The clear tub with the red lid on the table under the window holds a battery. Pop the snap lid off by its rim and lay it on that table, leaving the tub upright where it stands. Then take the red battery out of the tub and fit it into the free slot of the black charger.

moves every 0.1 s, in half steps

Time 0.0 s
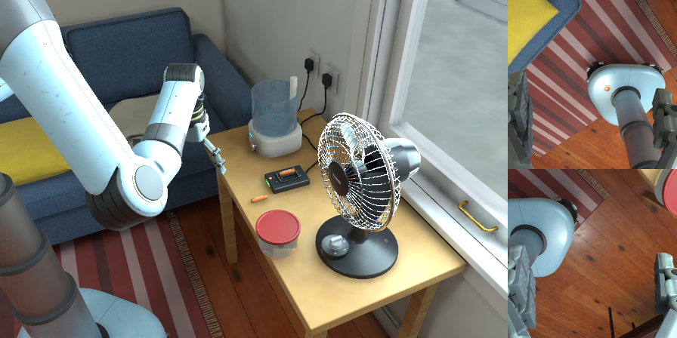C540 R459661445499600499593500463104e447608367 L342646556501600500593499462104e312614485

R500502500 L500502500
R504504495500496491500
R513506490497490477500
R519510487494482460500
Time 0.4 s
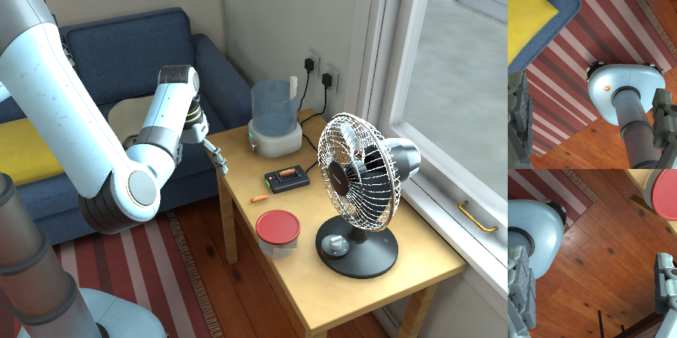C540 R461662444510599499594490467104e444610366 L342646556501600500593499462104e312614485

R527510484493476447500
R529510480487470442500
R529508478480466441500
R529508478473462442500
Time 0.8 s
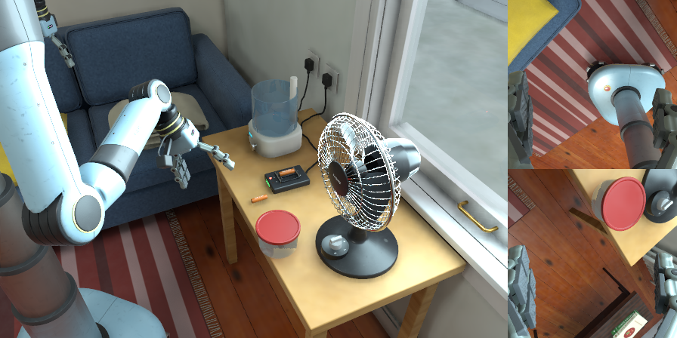C540 R467664440548588496587452491104e421618366 L342646556501600500593499462104e312614485

R529506480470460443500
R526506481465456445500
R525506483460454447500
R524506485456454450500
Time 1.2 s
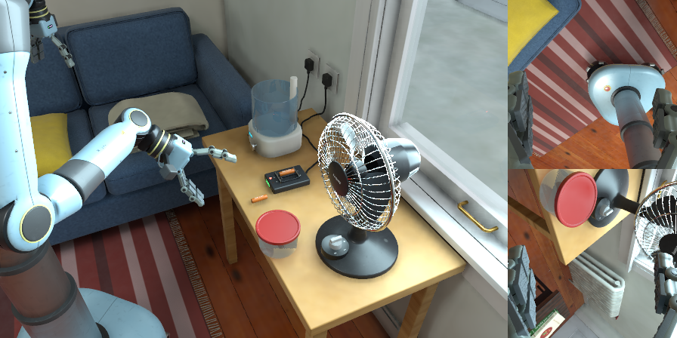C540 R473665436578562497560426530104e401618365 L342646556501600500593499462104e312614485

R524506486453452453500
R522508486450450456500
R522508486446450459500
R522508486443450460500
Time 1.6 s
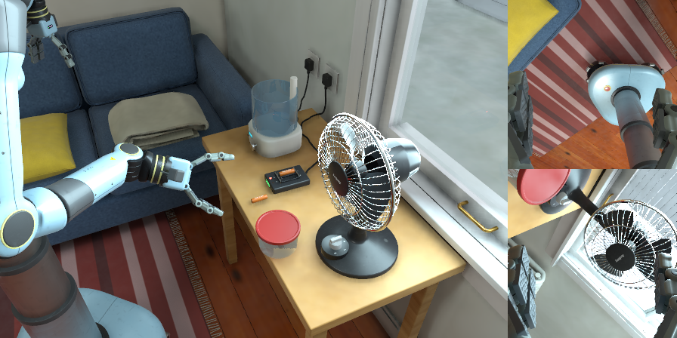C540 R477665433592539507525430567104e397616361 L342646556501600500593499462104e312614485

R521510487441450461500
R519510487438450462500
R516510488437450464500
R514510489446456469500
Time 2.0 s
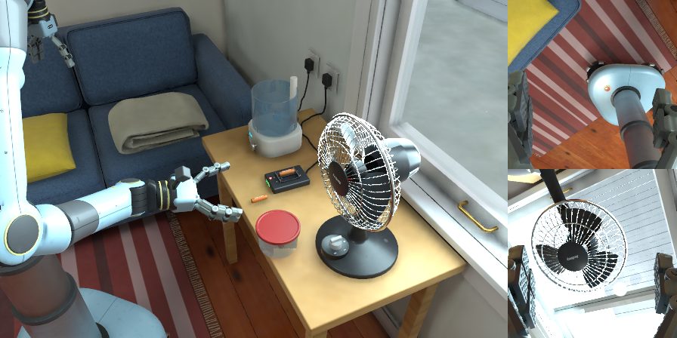C540 R482667431593519531475471592104e403612354 L342646556501600500593499462104e312614485

R513510490456466476500
R509506495472480485500
R503504497
hold
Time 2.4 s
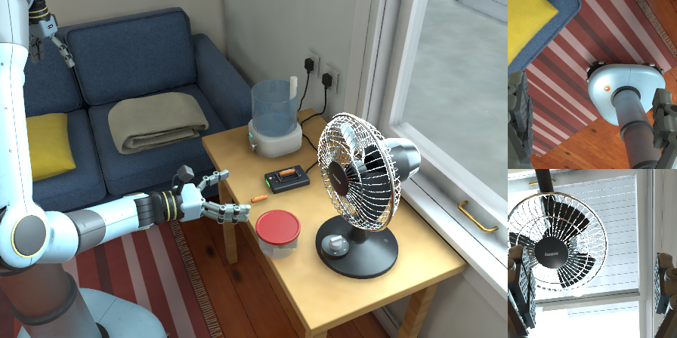C540 R484667430590517540461490592104e408610350 L342646556501600500593499462104e312614485

hold
hold
hold
hold
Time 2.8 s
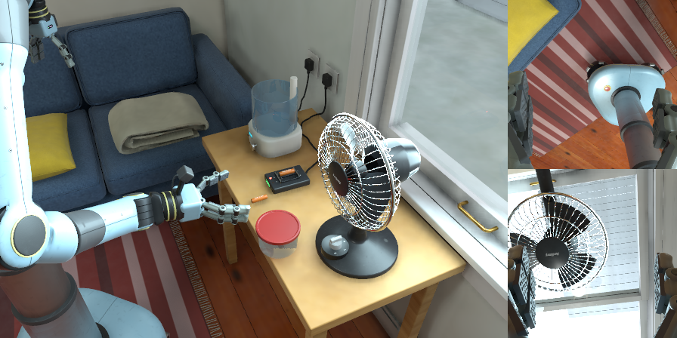C540 R484668430590517540462489592104e408610350 L342646556501600500593499462104e312614485

R500504500
hold
hold
hold
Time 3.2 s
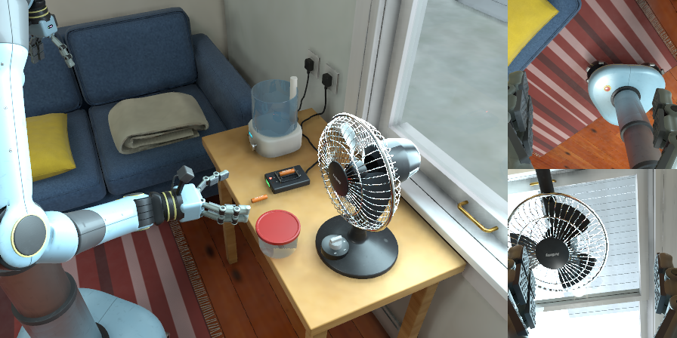C540 R484668430590517540462489592104e408610350 L342646556501600500593499462104e312614485

R500508500 L500506500
R500518500e502510495 L500518500e501514503
R498534499e501526492 L500534500e501532503
R498546499e501538494 L498546499e501544503
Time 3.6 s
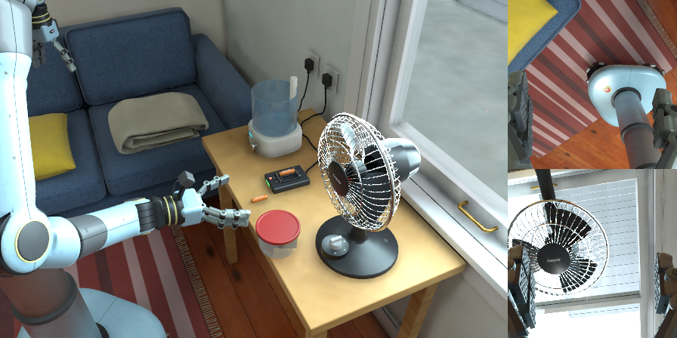C540 R483672430590517540462489592104e408613350 L342651556501600500593499462104e312617485

R500556500e501542498 L500554500e500546500
R500556500e503542499 L500556500e500544500
R500550500e502540496 L501550498e502544501
R500546500e502538495 L500546500e501544503
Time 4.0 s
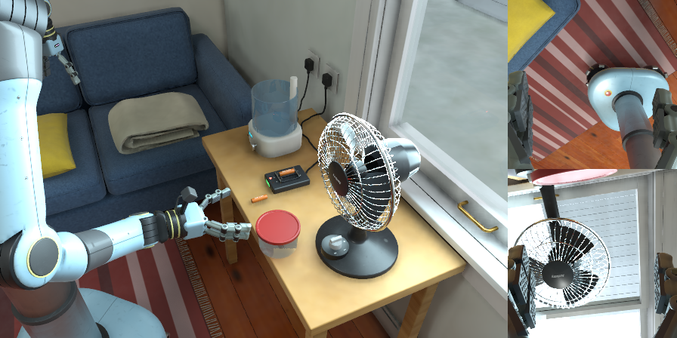C540 R483683430590517540462489592104e408623351 L342661556501600500593499462104e312626485

R500544500e503538493 L500544500e501544503
R500546500e503538493 L500544500e500544504
R500548500e502538495 L500546500e501544503
R500546500e502538495 L500546500e501544503
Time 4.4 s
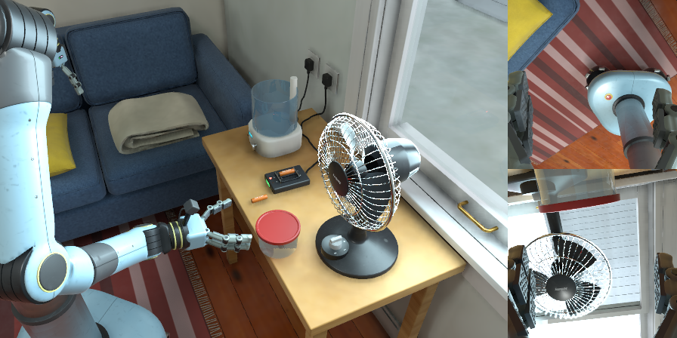C540 R484692430590517540462489592104e408632351 L342671556501600500593499462104e312636485

R500542500e501536492 L500542500e500542504
R500534500e503532488 L500532500e501542507
R500522500e503520488 L500520500e502528505
hold
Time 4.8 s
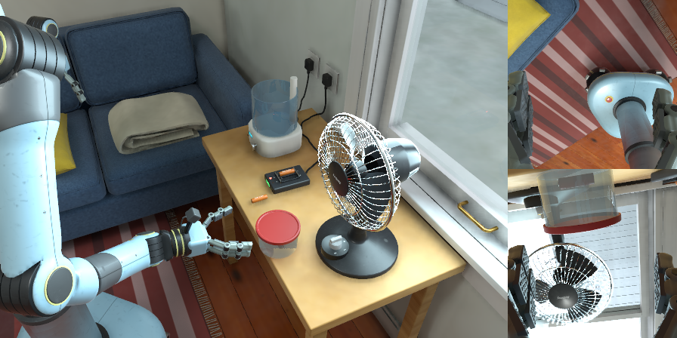C540 R484698430590517540462489592104e408639350 L342676556501600500593499462104e312645485

hold
hold
hold
hold
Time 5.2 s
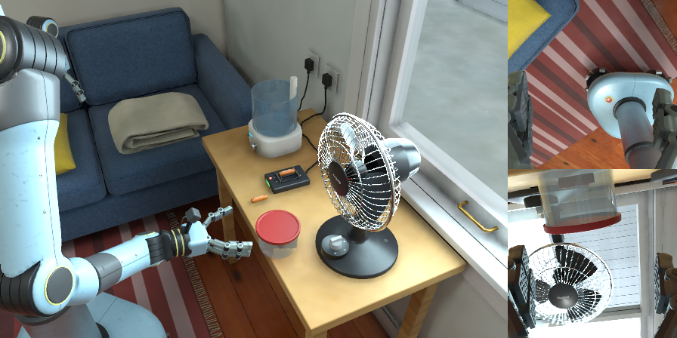C540 R484698430590517540462489592104e408639350 L342676556501600500593499462104e312644486

R516520503502500496500
R534538506503500493500
R551552514505500489500
R557556514503500488500
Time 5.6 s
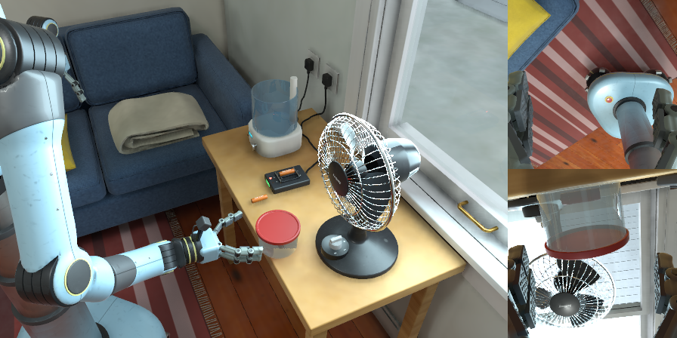C540 R490704431591512540461489591104e412644357 L342676556501600500593499462104e312644486

R559552515503502488500
R554540515504502491500
R549524517503502493500
R545510518502502495500
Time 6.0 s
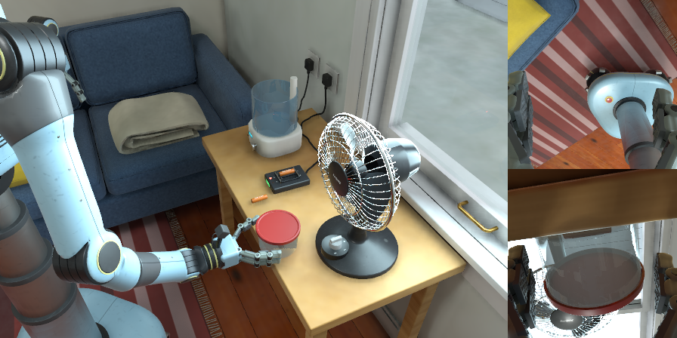C540 R503711435592502540461490591104e420649371 L342676556501600500593499462104e312644486

R537504514
R526504510
R514504504
hold
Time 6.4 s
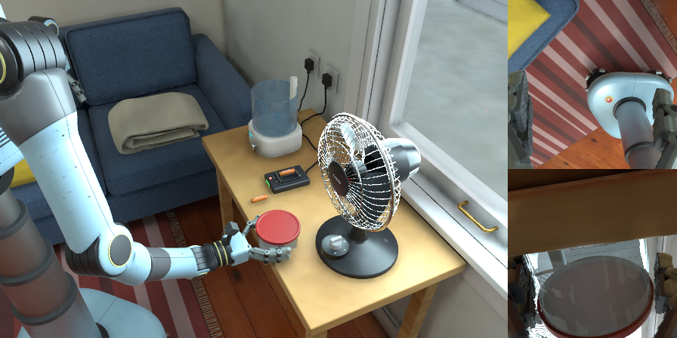C540 R508711437592502539461490592104e424650375 L342676556501600500593499462104e312644486

hold
hold
hold
hold
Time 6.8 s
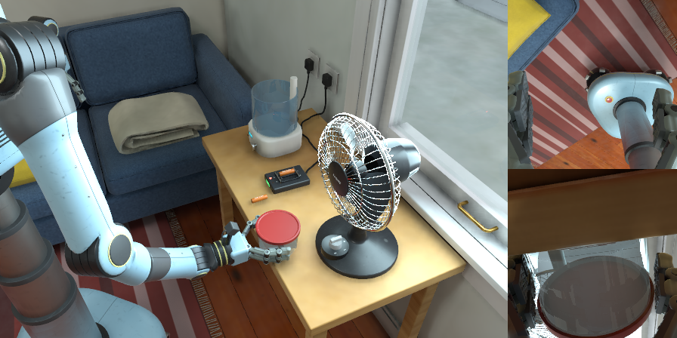C540 R508711437592502539461490592104e424650375 L342676556501600500593499462104e312644486

R499504502
hold
R500504500
hold
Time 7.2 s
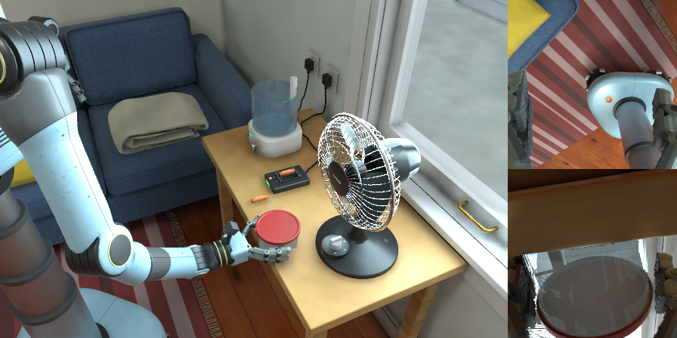C540 R507711437592502539461490592104e424650375 L342676556501600500593499462104e312644486

hold
R509498500503500499500
R513492499505500498466
R511492500
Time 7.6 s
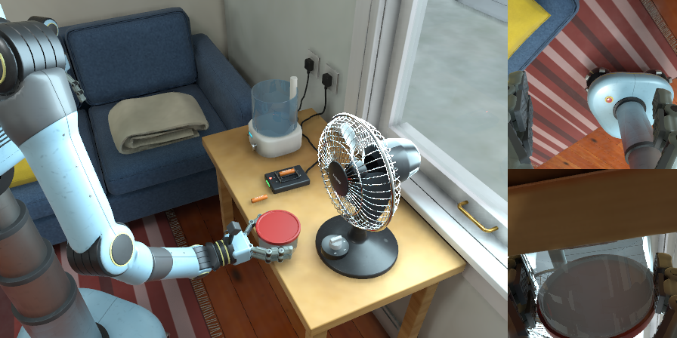C540 R509710437592501539461488591103e425650375 L342676556501600500593499462104e312644486

hold
R502502501
hold
hold
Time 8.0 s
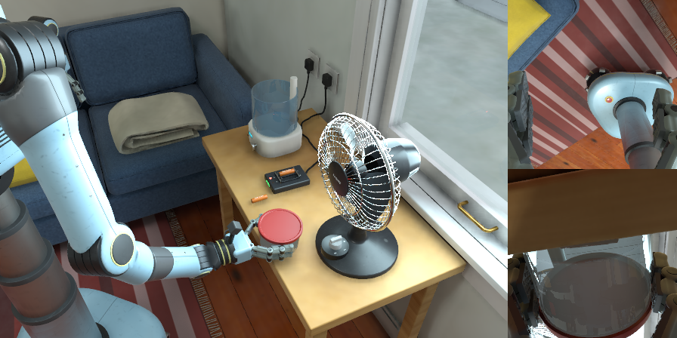C540 R509710437592500539461488591098e425650375 L342676556501600500593499462104e312644486

hold
R500506500
R500508500499500502500
R498508499498500504500
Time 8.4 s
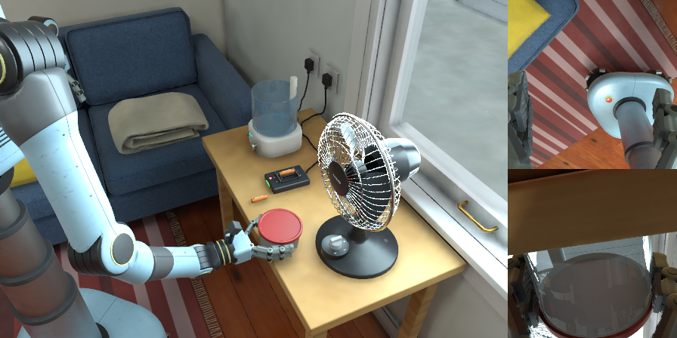C540 R509710437592500539461489591098e425650376 L342676556501600500593499462104e312644486

R498508499497498507500
R498510499497498507500
R499510497497498507500
R497510497496500509500
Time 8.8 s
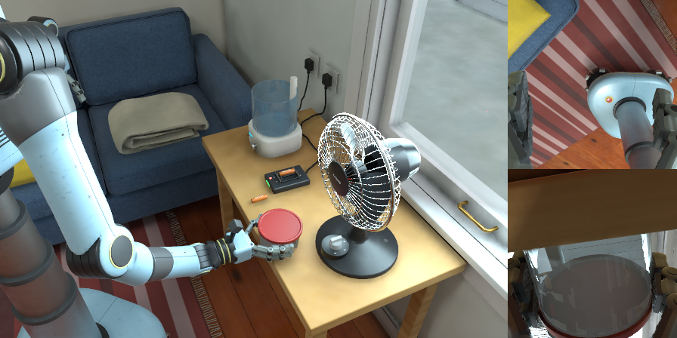C540 R509710437591504540460489591098e425649374 L342676556501600500593499462104e312644486

R497510497496500509500
R497510497497500507500
R497510497
L500502500
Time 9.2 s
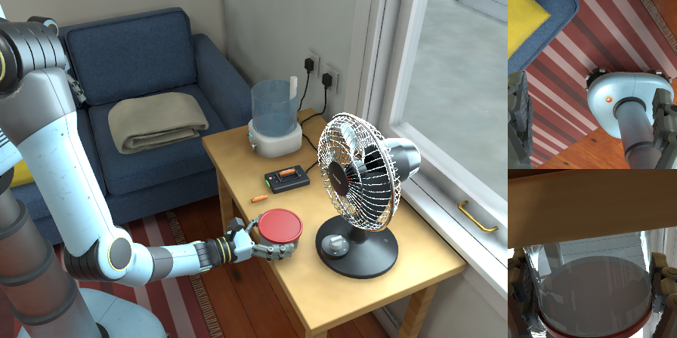C540 R509710437591507540460490591098e425649372 L342676556501600500593499462104e312644486

hold
hold
R497510497498500505500
R497512497495500507500
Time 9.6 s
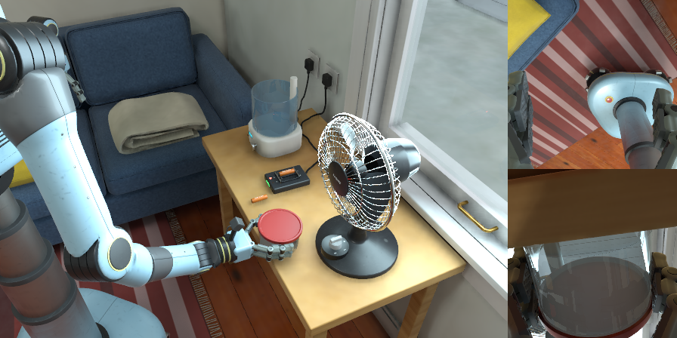C540 R509711437591509540460491591098e425649371 L342676556501600500593499462104e312644486

R498512495495500507500
R498512495495500507500
R498512495494500508500
R499510497494500508500
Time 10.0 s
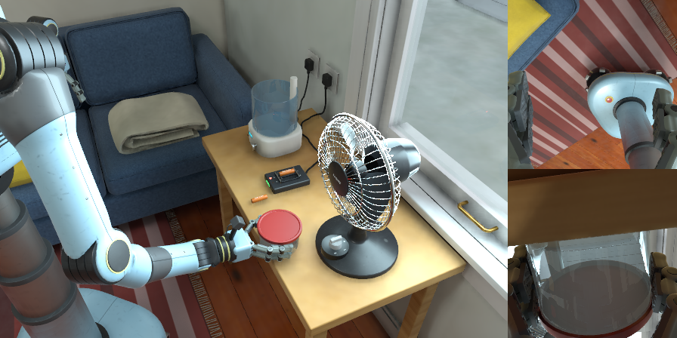C540 R509711437591513540461492592098e425648370 L342676556501600500593499462104e312644486

hold
hold
hold
R500510496496500505500
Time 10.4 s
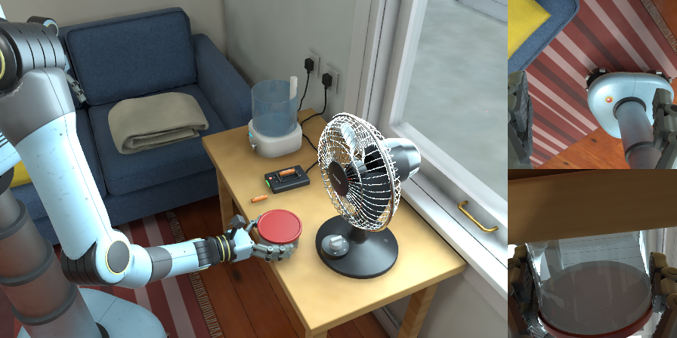C540 R508711437590515540461493592098e425648369 L342676556501600500593499462104e312644486

R500512496495500507500
R500512496495500507500
R499510497495500507500
R499510497494500508500
